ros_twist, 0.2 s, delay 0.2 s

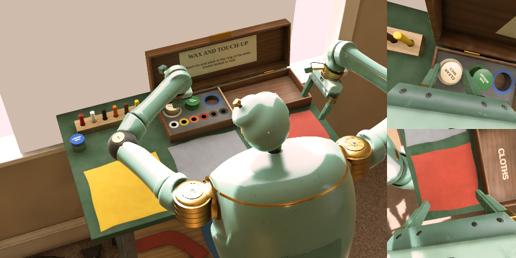R 443 -283 935, 0 34 -94, 100 1 1, 110. L 683 137 857, 42 1 -91, 1 -100 -1, 54. Base. Camera -763 533 2272, 66 -22 -72, -33 -94 -2

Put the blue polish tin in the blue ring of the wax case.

right_twist: {linear: {x: 0.000, y: 0.000, z: 0.000}, angular: {x: 0.00, y: 0.00, z: 0.00}}
right_gripper: {position: 0.110}
left_twist: {linear: {x: -0.004, y: 0.049, z: 0.097}, angular: {x: 0.00, y: 0.00, z: 0.00}}
left_gripper: {position: 0.058}
cmd_vel: {linear: {x: 0.000, y: 0.000}, angular: {z: 0.00}}
